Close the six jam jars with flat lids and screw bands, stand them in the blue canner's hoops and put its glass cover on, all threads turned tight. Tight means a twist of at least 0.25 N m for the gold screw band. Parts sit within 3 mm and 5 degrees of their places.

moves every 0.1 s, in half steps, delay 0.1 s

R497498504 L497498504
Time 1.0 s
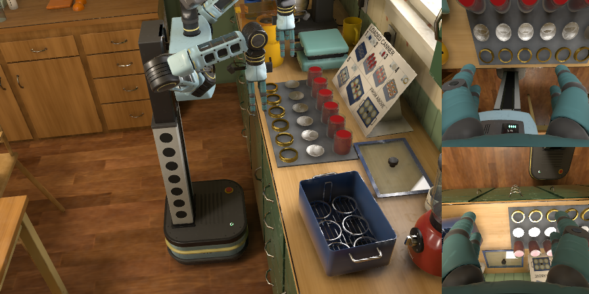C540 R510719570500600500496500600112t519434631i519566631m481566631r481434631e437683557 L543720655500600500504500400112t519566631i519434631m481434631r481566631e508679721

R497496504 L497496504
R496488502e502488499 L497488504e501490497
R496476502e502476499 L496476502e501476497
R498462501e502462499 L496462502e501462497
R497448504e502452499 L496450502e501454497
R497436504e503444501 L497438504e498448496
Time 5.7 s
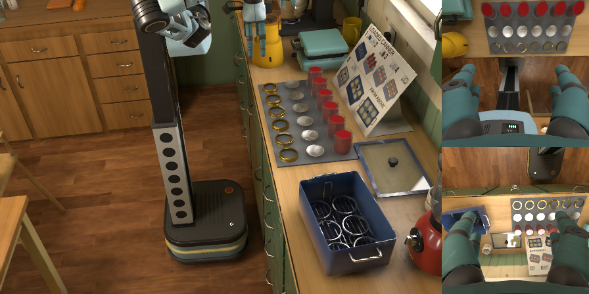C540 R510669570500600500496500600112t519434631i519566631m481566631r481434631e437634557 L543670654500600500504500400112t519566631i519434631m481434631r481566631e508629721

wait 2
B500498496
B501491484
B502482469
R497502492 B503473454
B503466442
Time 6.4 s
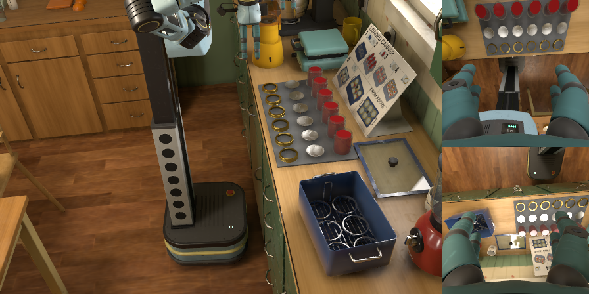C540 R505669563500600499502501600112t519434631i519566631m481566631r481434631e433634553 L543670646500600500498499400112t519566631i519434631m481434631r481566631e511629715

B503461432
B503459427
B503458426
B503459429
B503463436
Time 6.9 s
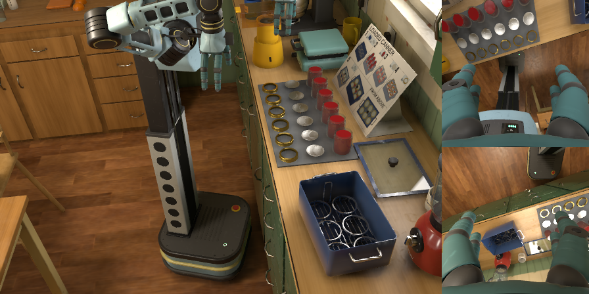C540 R475670524500600500529500596112t519434631i519566631m481566631r481434631e401634536 L534670593500600501471501404112t519566631i519434631m481434631r481566631e523629669

B502469446
B502477458
B502485473
B502493488
B503495490
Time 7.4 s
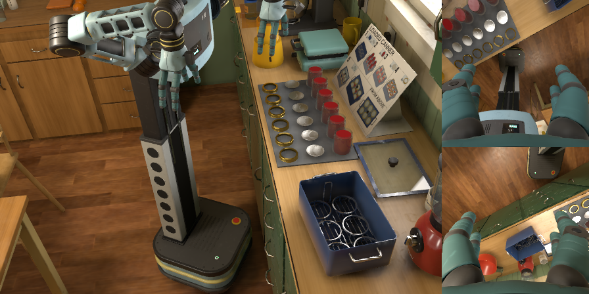C540 R456670510500600500542500591112t519434631i519566631m481566631r481434631e386633532 L524670571500600501458501409112t519566631i519434631m481434631r481566631e524629648

B508492478
B515484461
B520478447
B523472437
B526469430
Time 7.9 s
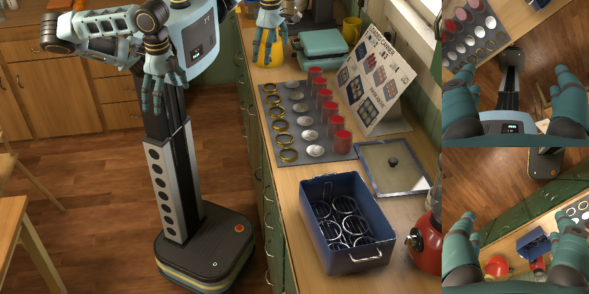C540 R446669501500600500553500585112t519434631i519566631m481566631r481434631e379634530 L520670553500600500447500415112t519566631i519434631m481434631r481566631e527629630

B527467426
B527468427
B525470431
B522474439
B518479451
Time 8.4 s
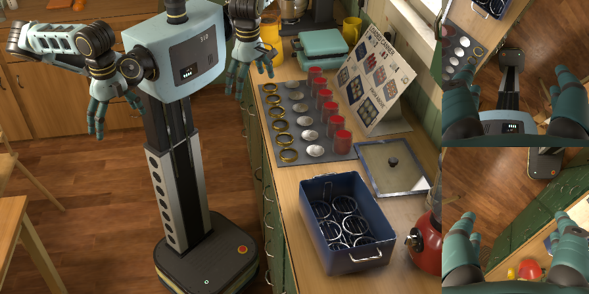C540 R414670480500600500574500567112t519434631i519566631m481566631r481434631e357634528 L500670510500600500426500433112t519566631i519434631m481434631r481566631e529629580

B513485465
B507492480
hold
hold
hold
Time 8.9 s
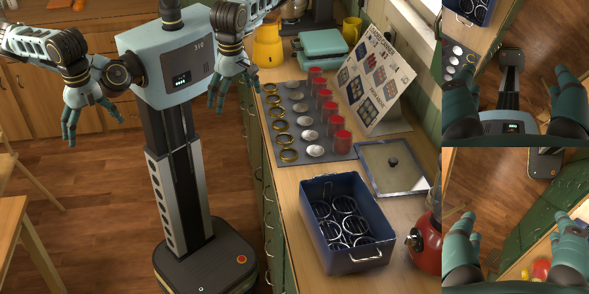C540 R405670477500600500578500562112t519434631i519566631m481566631r481434631e351634529 L493670500500600501422500438112t519566631i519434631m481434631r481566631e527629569

hold
hold
hold
hold
hold
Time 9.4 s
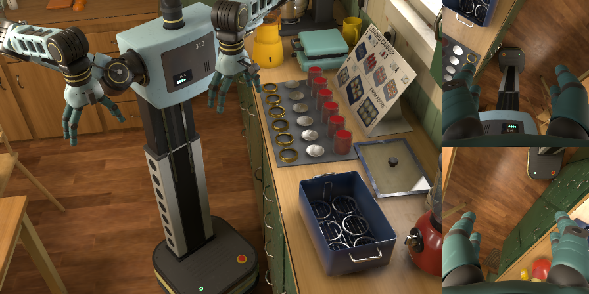C540 R405670477500600501578500562112t519434631i519566631m481566631r481434631e352634528 L493670500500600501422500438112t519566631i519434631m481434631r481566631e526629569

hold
hold
hold
hold
L513520517500496500500t500494500i500506500m500506500r500494500
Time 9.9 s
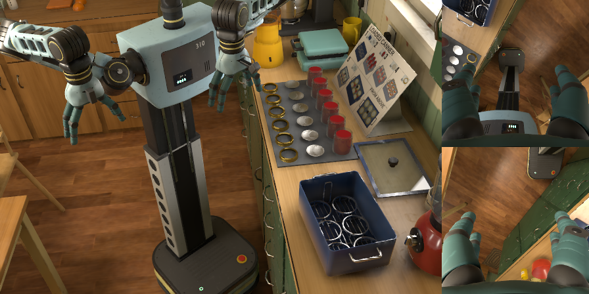C540 R406669478500600500578500562112t519434631i519566631m481566631r481434631e352634528 L493670501500600500422500438112t519566631i519434631m481434631r481566631e527629569

L528544536500494500500t500488500i500512500m500512500r500488500
L548572559500488500500t500488500i500512500m500512500r500488500
L564592574500482500500t500489500i500511500m500511500r500489500
L571604582500478500500t500489500i500511500m500511500r500489500
L571610584500474500500t500498500i500503500m500503500r500497500e578522571
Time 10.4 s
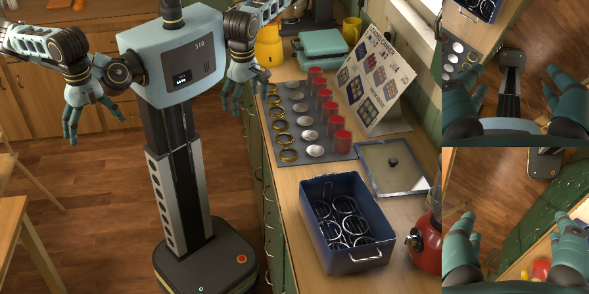C540 R406669478500600500578500562112t519434631i519566631m481566631r481434631e352634528 L503685512500600500428500431085t519550631i519449631m481449631r481551631e541631579

L569612584502472500500t500490501i500516501m500516501r500484501e570524572
L569612584502468500500t500496500i500504500m500504500r500496500e562526574
L569614586502468500500t500496499
L571612586500466500500t500495499i500507499m500507499r500493499
L573612587500466500500t500486498i500522497m500522497r500478497
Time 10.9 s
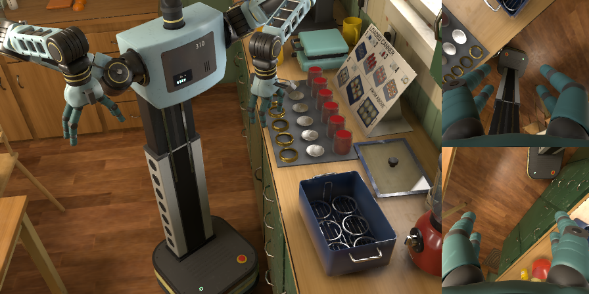C540 R405670477500600500578500562112t519434631i519566631m481566631r481434631e352634528 L516707527500600500443500418071t519543631i519456632m481456632r481544632e552636591

L573612587500464500500t500501500i500499499m500499499r500501499
L571614586502464500500e546564575
L569614586502464500500e547594581
L569612584500464500500i500493500m500493500r500507500e542614593
L571614584500464498500e530618600
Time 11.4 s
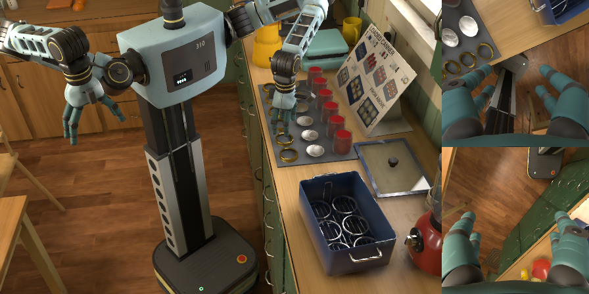C540 R406669477500600500578500562112t519434631i519566631m481566631r481434631e352634528 L532731545499600500467500406069t519543631i519458631m481458631r481542631e563649608

L573614585500466498500e514608605
L573614587500468498500e498598602
L573614587500470498500e488578593
L573612585502472496500e479562581
L571608582502476496500e478544569
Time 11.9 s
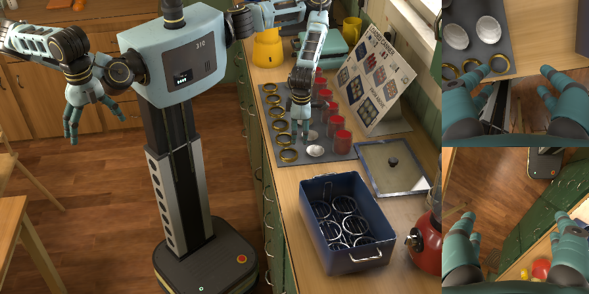C540 R406669478500600500578500562112t519434631i519566631m481566631r481434631e352634528 L547756562498600499490499400071t519544631i519456631m481456631r481544631e566671630

L568600574500480496500
L554582561500484498500
L539560546500490498500
L522534527
L511514513500498498500
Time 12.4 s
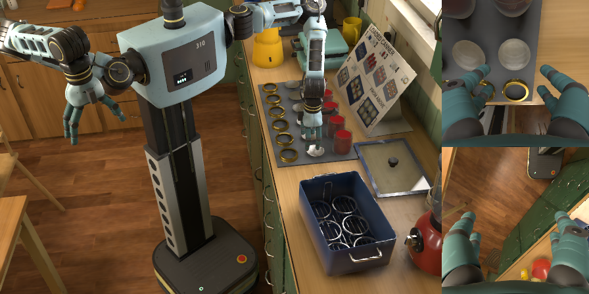C540 R406669478500600500578500562112t519434631i519566631m481566631r481434631e352634528 L559775576499600500503500400071t519544631i519456631m481456631r481544631e562678640

hold
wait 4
L498498502
hold
hold
L510516499
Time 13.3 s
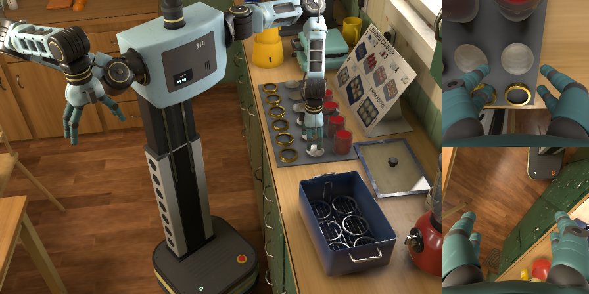C540 R406669478500600500578500562112t519434631i519566631m481566631r481434631e352634528 L559775577500600500504500400071t519544631i519456631m481456631r481544631e562678640

L520534497500498500500
L522548497
L518550499
L510546499
L504538500
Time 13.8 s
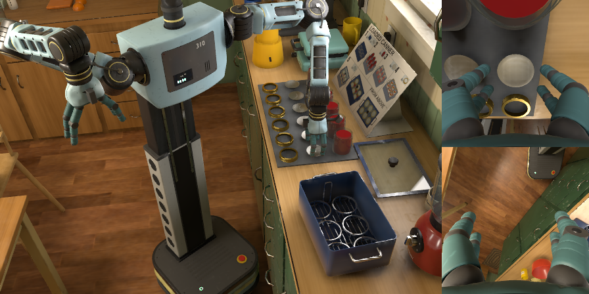C540 R406669478500600500578500562112t519434631i519566631m481566631r481434631e352634528 L563783576499600500504501400071t519544631i519456631m481456631r481544631e564680636

L500524502e500516492
Le498512502
hold
hold
hold
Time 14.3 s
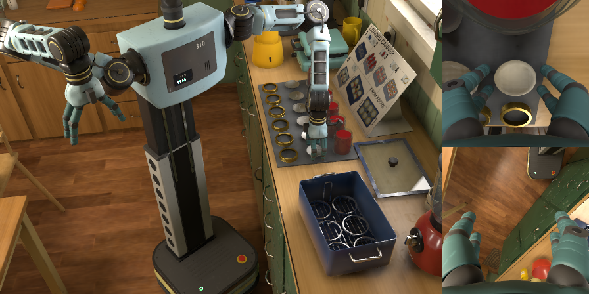C540 R406669478500600500578500562112t519434631i519566631m481566631r481434631e352634528 L563787576500600500504500400071t519544631i519456631m481456631r481544631e564682634

Lt500494500i500506500m500506500r500494500
Lt500488500i500512500m500512500r500488500
Lt500488500i500512500m500512500r500488500
Lt500498500i500503500m500503500r500497500
Lt500497500i500505500m500505500r500495500
L500500500
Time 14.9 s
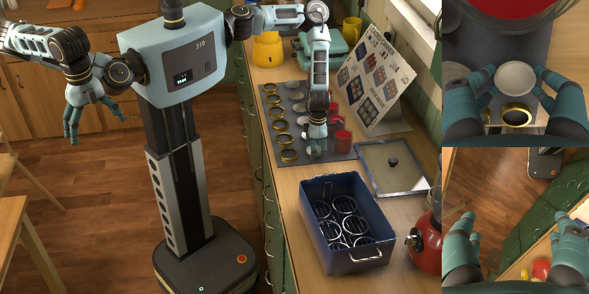C540 R406669478500600500578500562112t519434631i519566631m481566631r481434631e352634528 L563787576500600500504500400054t519535631i519465631m481465631r481535631e564682634

L500496500t500495499i500506499m500506499r500494499
L498476502
L498450502
L498416502t500497500
L500394502500494500500
L512390503500472500500
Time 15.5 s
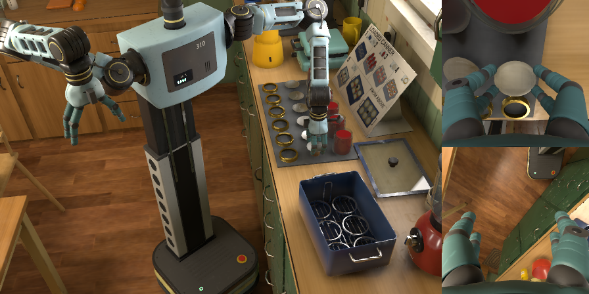C540 R406669478500600500578500562112t519434631i519566631m481566631r481434631e352634528 L563778576500600500505500400051t519533631i519466631m481466631r481534631e562679640

L528400504500446500500
L548432505500420500500
L562464506500404502500
L570490506502394502500
L570502506500394500500
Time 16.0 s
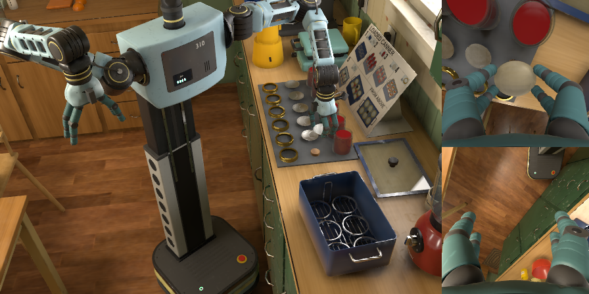C540 R406669478500600500578500562112t519434631i519566631m481566631r481434631e352634528 L572762576500600499550499413051t519533631i519466631m481466631r481534631e560677646

L568508506500400500500
L564508504500410498500
L558508506500430498500e511496483
L546506505500450498500
L530502504500472498500
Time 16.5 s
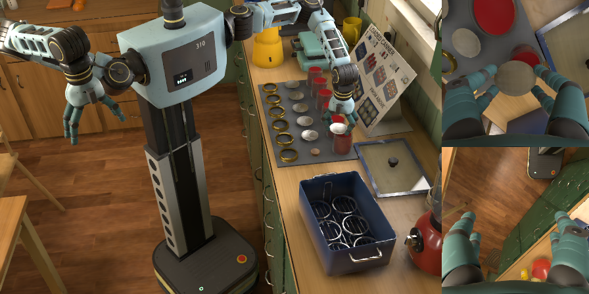C540 R406669478500600500578500562112t519434631i519566631m481566631r481434631e352634528 L584764577500600500591500459051t519533631i519466631m481466631r481534631e561677643

hold
hold
hold
hold
hold
L498512500500500500500
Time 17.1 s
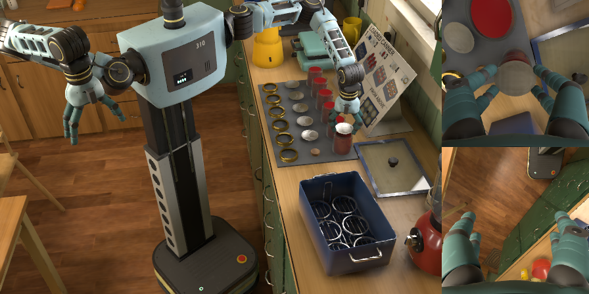C540 R406669478500600500578500562112t519434631i519566631m481566631r481434631e352634528 L588764577500600500596500471051t519533631i519466631m481466631r481534631e562677642

L496524500
L496528500
L498520500
L498510502
hold
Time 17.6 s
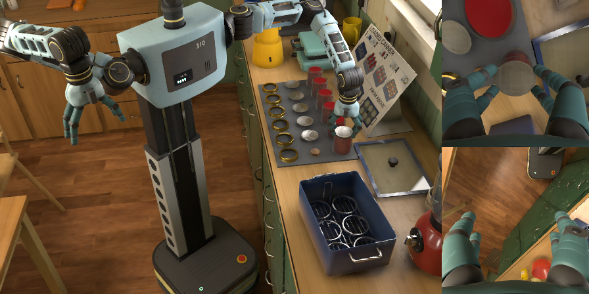C540 R406669478500600500578500562112t519434631i519566631m481566631r481434631e352634528 L588768577500600500596500471051t519533631i519466631m481466631r481534631e562677640

L498500502
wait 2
Lt500499500i500502500m500503500r500498500
Lt500501500i500501500m500500501r500500501
Lt500502500i500498500m500498500r500502500
Lt500504500i500496500m500496500r500504500
Lt500511500i500489500m500489500r500510500
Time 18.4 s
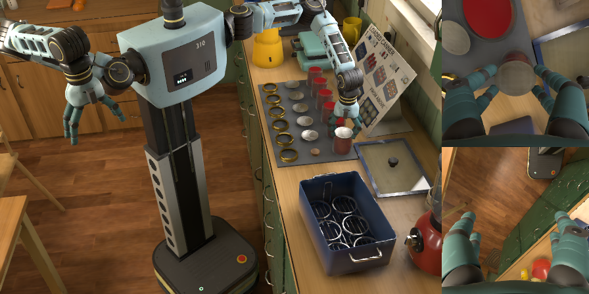C540 R406669478500600500578500562112t519434631i519566631m481566631r481434631e352634528 L588769577500600500596500471054t519535631i519465631m481465631r481535631e562678640

Lt500511500i500488500m500489500r500511500
Li500491500m500492500r500508500
Lt500503500i500496500
hold
hold
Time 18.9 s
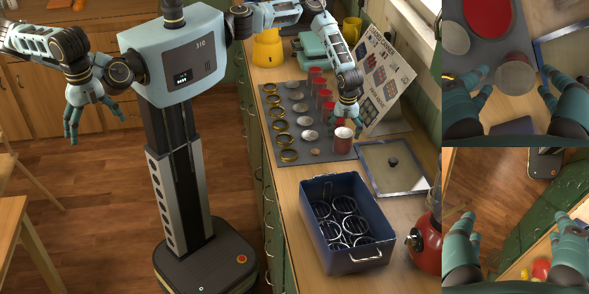C540 R406669478500600500578500562112t519434631i519566631m481566631r481434631e352634528 L588769577500600500596500471076t519546631i519454631m481454631r481545631e562678640

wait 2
L494484502
L490458499500498500500
L462444498500496500500
L416450497500492500500
L376472494500490502500
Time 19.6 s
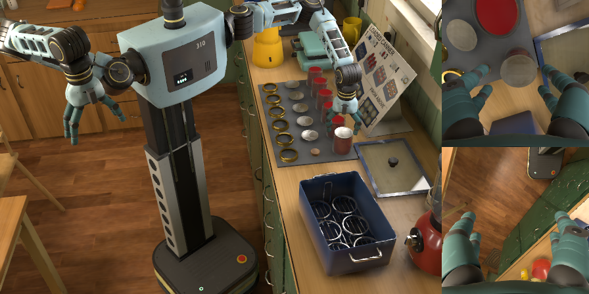C540 R406669478500600500578500562112t519434631i519566631m481566631r481434631e352634528 L585763577501600500596499472076t519546631i519454631m481454631r481545631e561677642

L352494493500488502500
L342514492502486502500
L342528490502484502500
L352546491500486502500
L370564492500488502500e525518445
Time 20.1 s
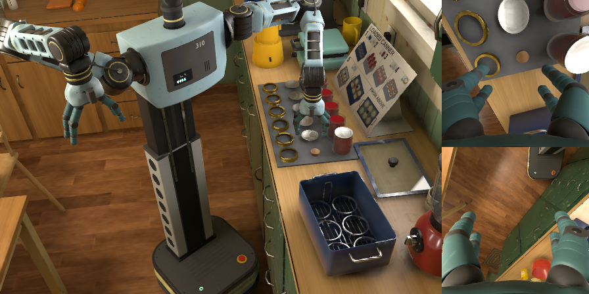C540 R406669478500600500578500562112t519434631i519566631m481566631r481434631e352634528 L555763575501600500598499482076t519546631i519454631m481454631r481546631e560677645

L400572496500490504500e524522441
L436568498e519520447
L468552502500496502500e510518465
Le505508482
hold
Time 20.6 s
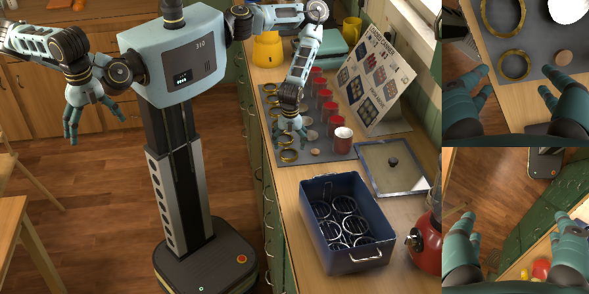C540 R406669477500600500578500562112t519434631i519566631m481566631r481434631e352634528 L539776574500600501599500487076t519546631i519454631m481454631r481546631e564682634

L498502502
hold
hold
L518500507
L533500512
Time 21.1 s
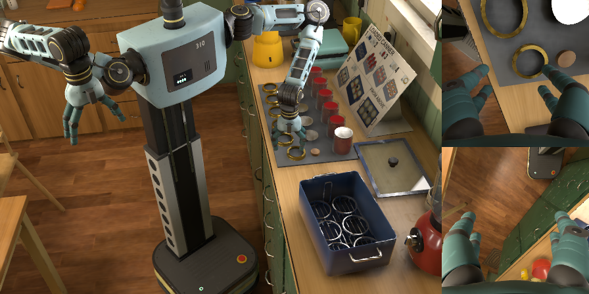C540 R406669478500600500578500562112t519434631i519566631m481566631r481434631e352634528 L538777574500600500599500488076t519546631i519454631m481454631r481546631e564682633

L543500515
L537500514498500500500
L525498510
hold
hold
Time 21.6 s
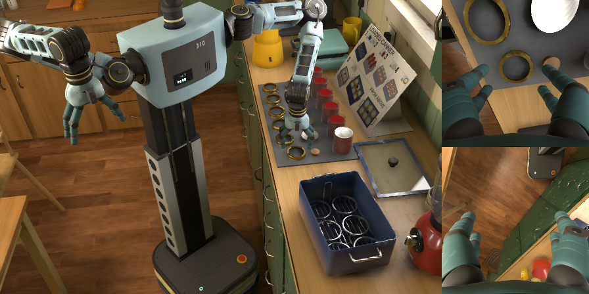C540 R406669478500600500578500562112t519434631i519566631m481566631r481434631e352634528 L546777576500600500599500487076t519546631i519454631m481454631r481546631e563681638

hold
L498500502
hold
L498510502
L498526502
L498542502
L498548502
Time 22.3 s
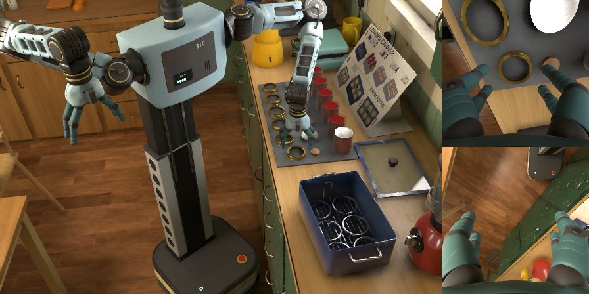C540 R406669478500600500578500562112t519434631i519566631m481566631r481434631e352634528 L546779576500600500599500487076t519546631i519454631m481454631r481546631e563681637

L500544500
L498538502500500500500
L498526502
L498514502
hold
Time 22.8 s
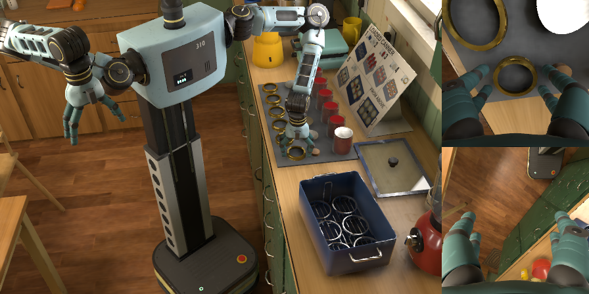C540 R406669478500600500578500562112t519434631i519566631m481566631r481434631e352634528 L546788576500600500599500488076t519546631i519454631m481454631r481546631e564685632

hold
hold
Lt500488500i500512500m500512500r500488500
L500498502
Lt500489500i500512500m500512500r500488500
Lt500498500i500504500m500503500r500497500
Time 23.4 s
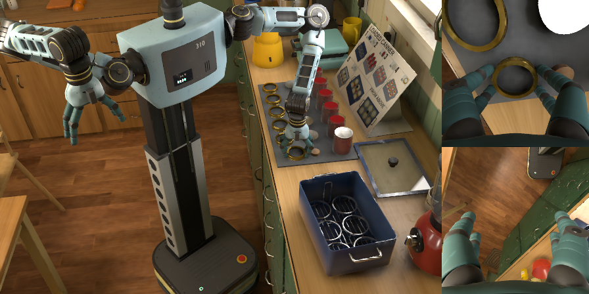C540 R406669478500600500578500562112t519434631i519566631m481566631r481434631e352634528 L546788576500600500599500487058t519537631i519462631m481462631r481537631e564685632

L500500502t500490499i500516498m500517498r500484498
Lt500481496i500530493m500530493r500470493
Lt500475493i500537488m500538488r500463488
hold
L500484502500498500500t499478494
L502458502500494500500
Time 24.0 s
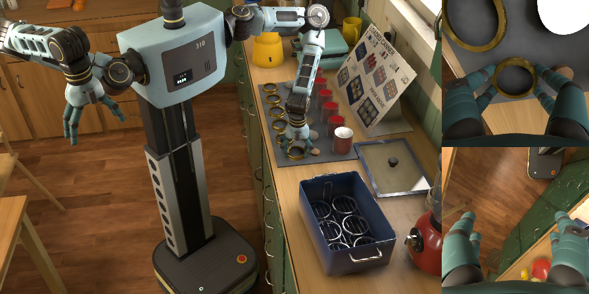C540 R406669478500600500578500562112t519434631i519566631m481566631r481434631e352634528 L546789576500600500599500487053t519534631i519464631m481464631r481535631e564685632

L514426501500486500500
L532400502500478500500
L560390504500468500500
L590396505500460500500
L616414505500456500500
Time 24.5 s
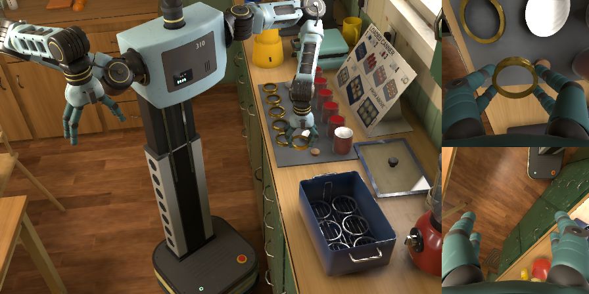C540 R406669478500600500578500562112t519434631i519566631m481566631r481434631e352634528 L553771576500600500600500502053t519534630i519464631m481464631r481535631e560679644

L634434504500454500500
L640454505502456500500
L636472504502462500500
L614494505500470500500
L580514503500480498500
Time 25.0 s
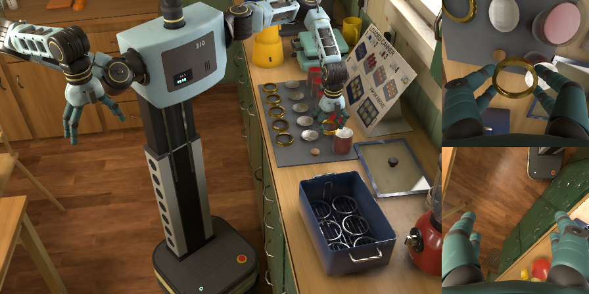C540 R406669478500600500578500562112t519434631i519566631m481566631r481434631e352634528 L578760577499600500595501530053t519534630i519464631m481464631r481535631e560677646

L544522503500488498500
L518518503
L504508502
hold
hold
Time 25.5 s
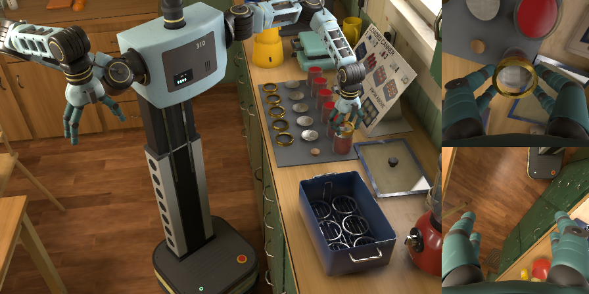C540 R406669478500600500578500562112t519434631i519566631m481566631r481434631e352634528 L589763577499600500592501539053t519534630i519464631m481464631r481535631e561677642

hold
hold
L498504500500500498500
L498508500
L498514500
L498516502
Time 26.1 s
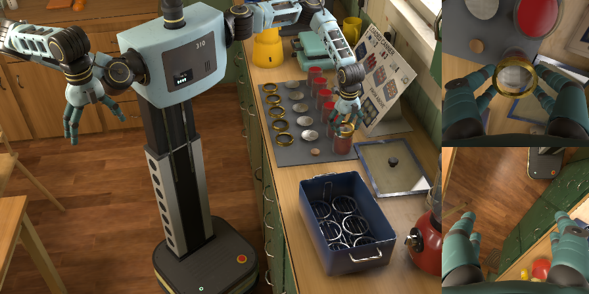C540 R406669478500600500578500562112t519434631i519566631m481566631r481434631e352634528 L589764577500600500592500539053t519534630i519464631m481464631r481535631e562678641

L498518502
L498518502
L498514502
L498512502498506500500
L498510502498542500500
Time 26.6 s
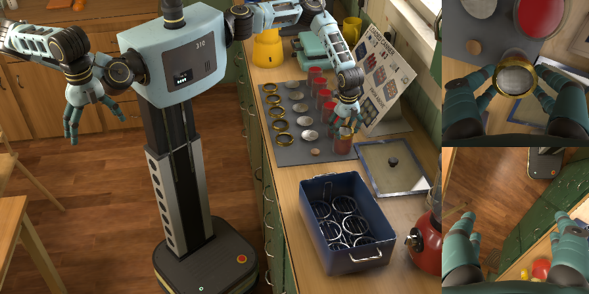C540 R406669478500600500578500562112t519434631i519566631m481566631r481434631e352634528 L589768577500600500592500539053t519534630i519465631m481464631r481535631e562678640

L498510502500582500500
L500508502502614498500
L500508502502626498500
L500508502502630498500
L498508502500632498500
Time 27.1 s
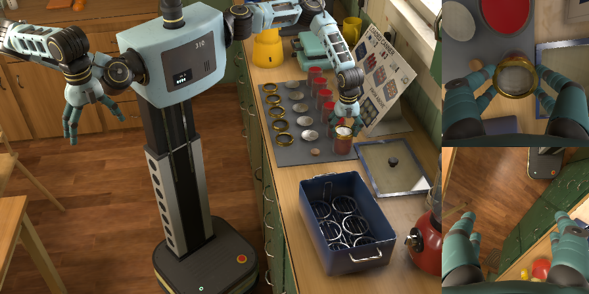C540 R405669478500600500578500562112t519434631i519566631m481566631r481434631e352634528 L588768577500600500599500484053t519535630i519465631m481465631r481535631e562679640

L498508502500632498500
L498506502500632500500
L500508502500630498500
L500508502500630498500
L500506502500630498500
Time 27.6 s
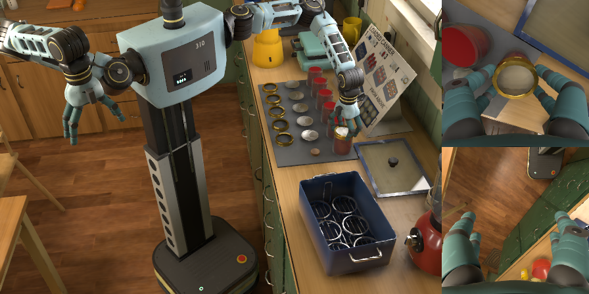C540 R406669478500600500578500562112t519434631i519566631m481566631r481434631e352634528 L588768577500600500544500410053t519535630i519465631m481465631r481535631e562679640

L500506504500632500500
L500508504500632500500
L498508504500632500500
L498508502500630498500
L500506504500630500500
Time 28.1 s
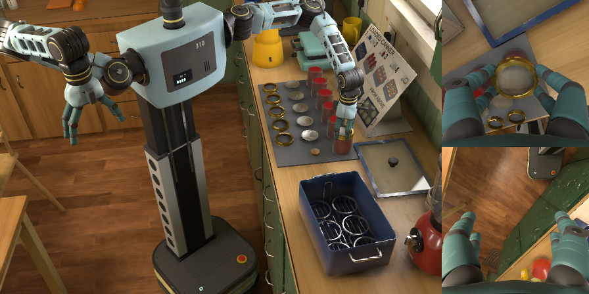C540 R405669478500600500578500562112t519434631i519566631m481566631r481434631e352634528 L588768577500600500444500417053t519535630i519465631m481465631r481535631e562679640

L500506504500630500500
L500508504500632500500
L500508504500632500500
L500508504500632500500
L500508504500630500500
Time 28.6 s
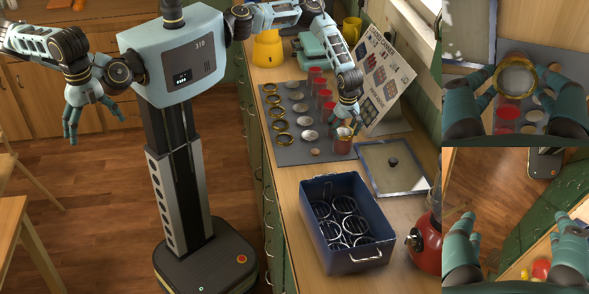C540 R405669478500600500578500562112t519434631i519566631m481566631r481434631e352634528 L588769577501600500401501488053t519535630i519465631m481465631r481535631e562680640

L500506504500630500500
L500508504500630500500
L500508504500624500500
L500508504500590500500
hold
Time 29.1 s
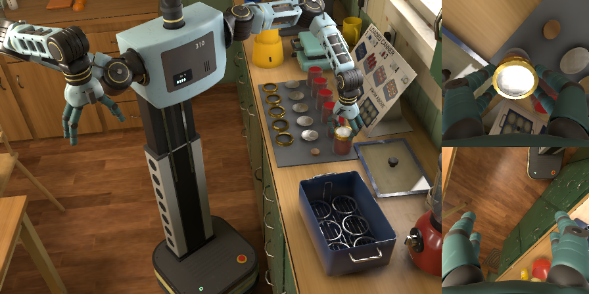C540 R405669478500600500578500562112t519434631i519566631m481566631r481434631e352634528 L588769577501600500432501573053t519535630i519465631m481465631r481535631e562680641

hold
hold
hold
L500502502t499483497i501527493m501527493r501473493
L500500502t500494500i500509499m500510499r500490499
L500498502t500501500i500499500m500499500r500501500
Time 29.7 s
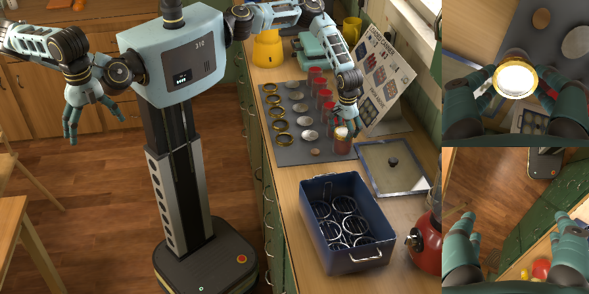C540 R405669478500600500578500562112t519434631i519566631m481566631r481434631e352634528 L588769577501600500448501585054t519535630i519465631m481464631r481535631e562680641

L500498502500496502500t500503500i500497500m500497500r500503500
L500500502500468500500t500505500i500495500m500495500r500505500
L498500500500434500500t500510500i500491500m500491500r500509500
L498498500498398498500t499510500i500491500r500509500
L498498500498376500500t499505500i500495500m500495500r500505500
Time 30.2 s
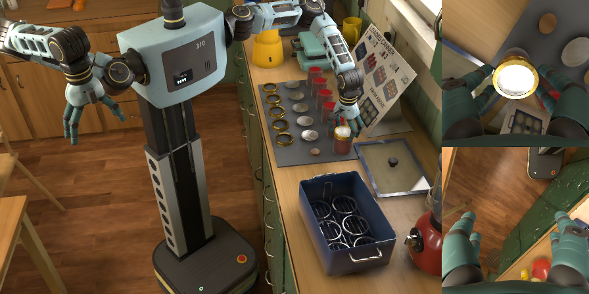C540 R406669478500600500578500562112t519434631i519566631m481566631r481434631e352634528 L589769577500600500430500572069t519543631i519458631m481458631r481542631e562680641

L498498502498362500500
L498498502498358500500
L498498502498356500500t500499500
L498498502498356500500
L498498502498356502500e502496498
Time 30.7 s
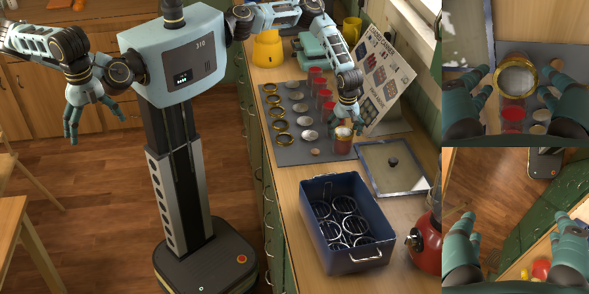C540 R406669478500600500578500562112t519434631i519566631m481566631r481434631e352634528 L588769577501600499402501479075t518546631i519454631m481455631r481545631e562681641

L498498502498356502500
L500498502500356502500
L498500502500356500500
L498498502500356500500
L498498502500356500500
